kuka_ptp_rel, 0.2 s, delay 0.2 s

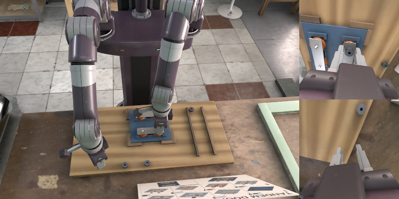R joints 2 56 19 61 0 45 -120, 571 -203 87, 0 0 -100, 88 48 0, 35. L joints -22 39 33 83 0 25 109, 438 35 65, 0 0 -100, 100 -7 0, 28. Torso joints 776. Base. Camera 938 -75 899, -61 8 -79, 10 100 3

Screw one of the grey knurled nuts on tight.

L: PTP_REL {A1 -0.17, A2 -0.10, A3 0.24, A4 0.07, A5 -0.35, A6 -0.53, A7 21.59}
L: GRIP(13.4)
